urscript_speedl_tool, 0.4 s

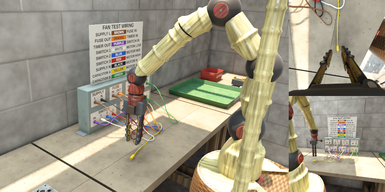R -24 584 1048, -2 100 -4, 93 1 -37, 34. Base. Camera 681, 1 35 94, 100 -4 0

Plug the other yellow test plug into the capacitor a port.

speedl(in_tool([-0.001, 0.001, 0.023, -0.01, 0.00, -0.03]), a=5)
rq_move(190)
set_base([0.000, 0.000, 0.000])
